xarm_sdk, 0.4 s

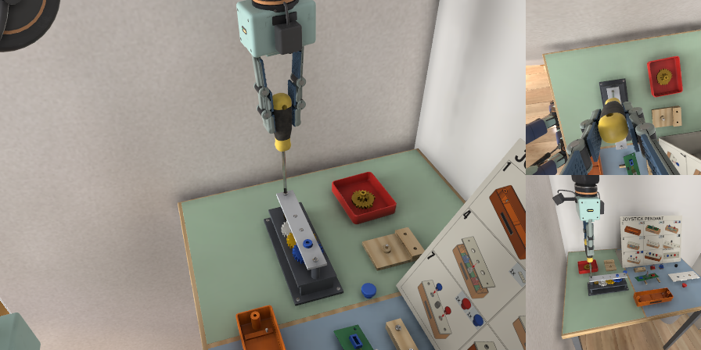R 513 349 247, 0 1 -100, 99 13 0, 31. Base. Camera 362 -263 652, 14 76 -64, 97 -24 -7
arm.set_servo_cartesian([513.1, 348.8, 247.3, 179.8, -0.5, 97.5])
arm.set_gripper_position(190)
base.move(0.0, 0.0, 0.0)

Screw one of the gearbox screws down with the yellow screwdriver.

arm.set_servo_cartesian([512.6, 351.3, 251.8, 179.7, -0.4, 103.8])
arm.set_gripper_position(155)
